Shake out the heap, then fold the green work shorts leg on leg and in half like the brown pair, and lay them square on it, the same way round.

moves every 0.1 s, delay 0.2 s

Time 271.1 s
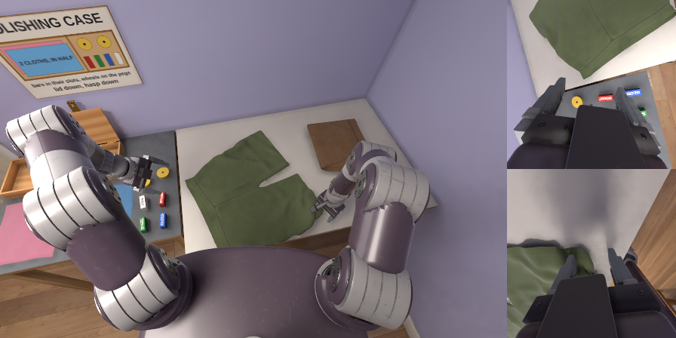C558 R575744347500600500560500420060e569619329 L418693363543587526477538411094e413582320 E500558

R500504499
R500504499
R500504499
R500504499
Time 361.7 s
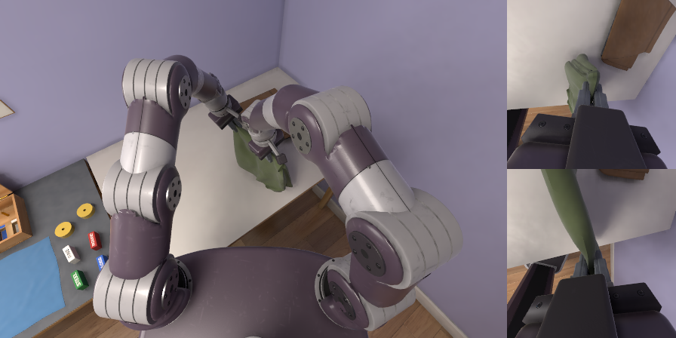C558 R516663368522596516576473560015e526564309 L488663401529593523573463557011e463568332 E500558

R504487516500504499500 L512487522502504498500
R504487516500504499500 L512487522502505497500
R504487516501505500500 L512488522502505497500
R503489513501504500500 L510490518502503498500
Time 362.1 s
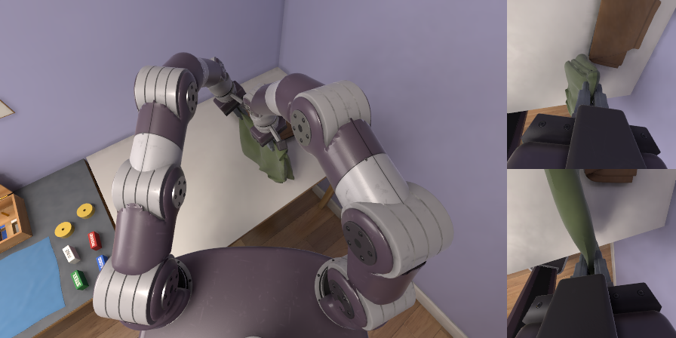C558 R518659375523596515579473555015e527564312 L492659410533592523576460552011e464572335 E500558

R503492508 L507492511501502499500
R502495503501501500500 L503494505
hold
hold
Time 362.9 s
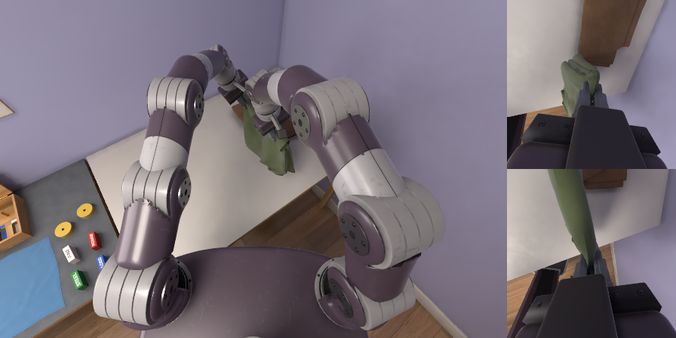C558 R519655380523596515582472551015e527565315 L496655417536591523577458548011e465581338 E500558

hold
hold
hold
L500499499
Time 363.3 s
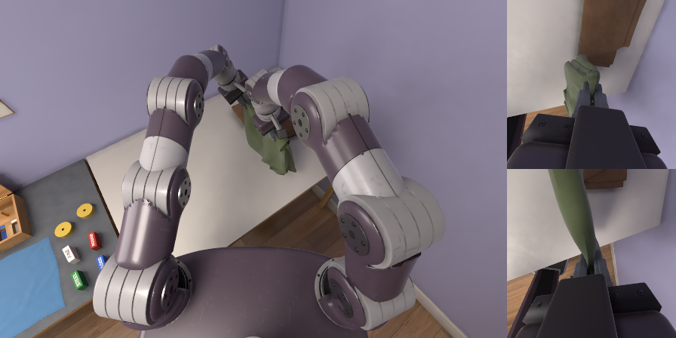C558 R519655380523596515582472551015e527565315 L496655417536591523577458548011e465580338 E500558

hold
hold
hold
hold
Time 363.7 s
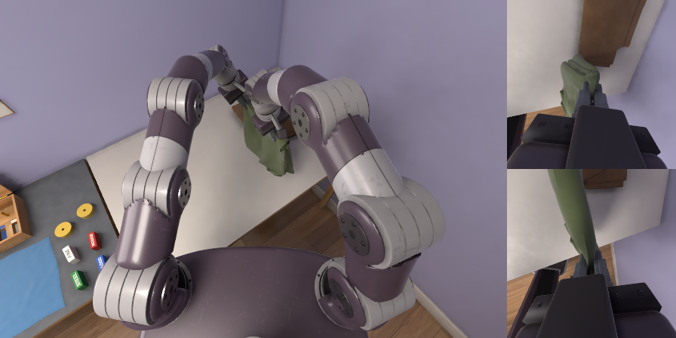C558 R519655380523596515582472551015e527565315 L496655417536591523577458548011e465581338 E500558

hold
hold
hold
hold
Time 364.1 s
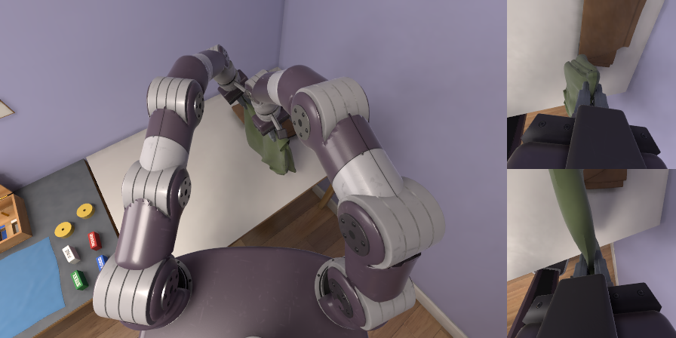C558 R519655380523596515582472551015e527565315 L496655417536591523577458548011e465581338 E500558

hold
hold
hold
hold
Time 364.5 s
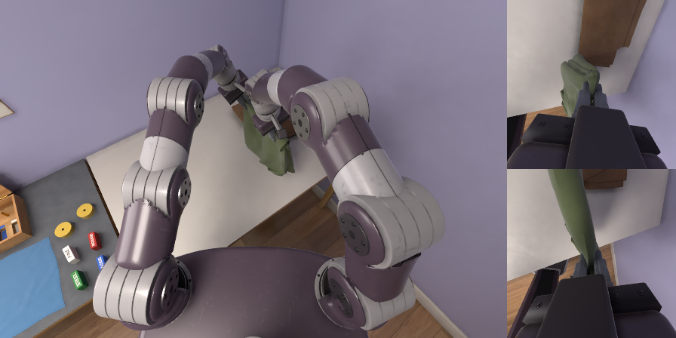C558 R519655380523596515582472551015e527565315 L496655417536591523577458548011e465581338 E500558

hold
hold
hold
hold
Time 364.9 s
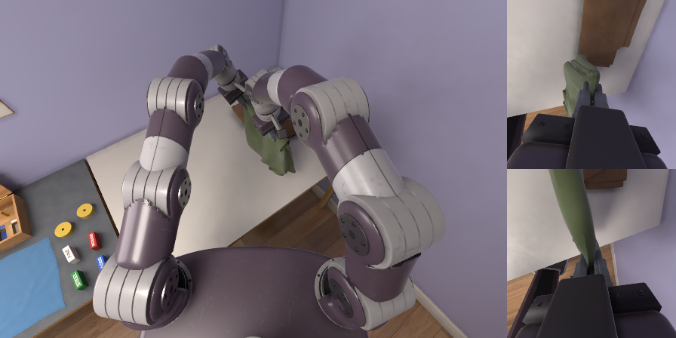C558 R519655380523596515582472551015e527565315 L496655417536591523577458548011e465581338 E500558

hold
hold
hold
hold
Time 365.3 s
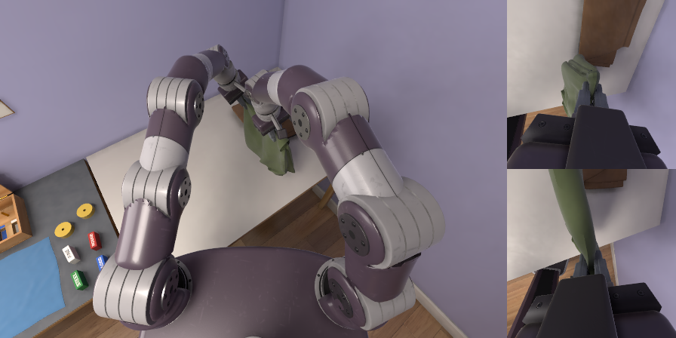C558 R519655380523596515582472551015e527565315 L496655417536591523577458548011e465581338 E500558

hold
hold
hold
hold
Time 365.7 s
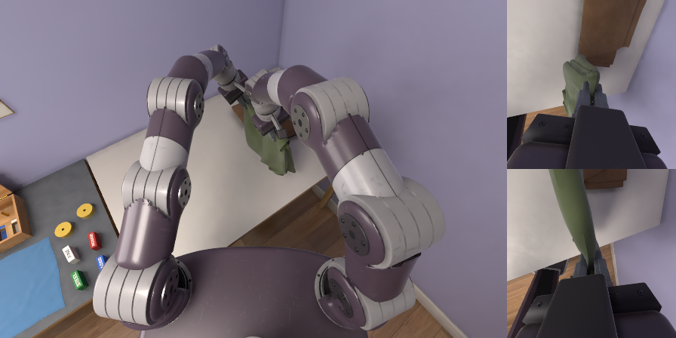C558 R519655380523596515582472551015e527565315 L496655417536591523577458548011e465581338 E500558

hold
hold
hold
hold
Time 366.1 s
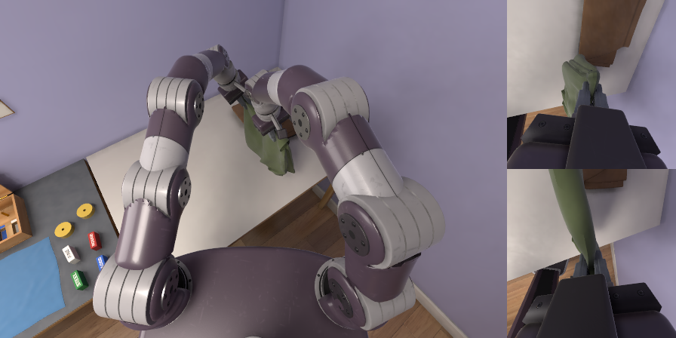C558 R519655380523596515582472551015e527565315 L496655417536591523577458548011e465581338 E500558

hold
hold
hold
hold
hold
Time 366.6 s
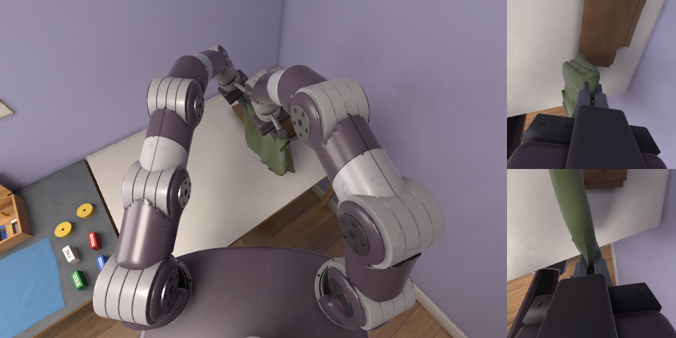C558 R519655380523596515582472551015e527565315 L496655417536591523577458548011e465581338 E500558

hold
hold
B504498500
B511494500
